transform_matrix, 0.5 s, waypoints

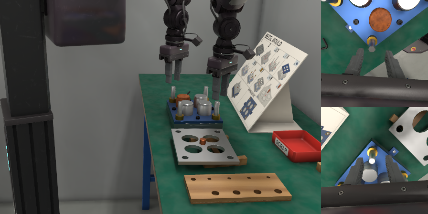R 460 -67 127, 0 0 -100, -91 -42 0, 40. L 399 133 129, 0 0 -100, -90 -43 0, 40. Base. Camera -191 -939 488, 42 83 -36, 90 -44 4
right matrix: 0.425 -0.905 0.002 0.460 -0.905 -0.425 -0.002 -0.067 0.002 -0.001 -1.000 0.127; gripper: 0.040
left matrix: 0.427 -0.904 0.000 0.399 -0.904 -0.427 0.003 0.133 -0.003 -0.001 -1.000 0.129; gripper: 0.040
base: 0.000 0.000 0.000

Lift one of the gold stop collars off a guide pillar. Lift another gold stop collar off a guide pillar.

right matrix: 0.405 -0.910 -0.085 0.463 -0.892 -0.414 0.179 -0.059 -0.198 0.003 -0.980 0.054
left matrix: 0.413 -0.907 0.082 0.405 -0.888 -0.421 -0.182 0.138 0.199 0.003 -0.980 0.055
base: 0.000 0.000 0.001
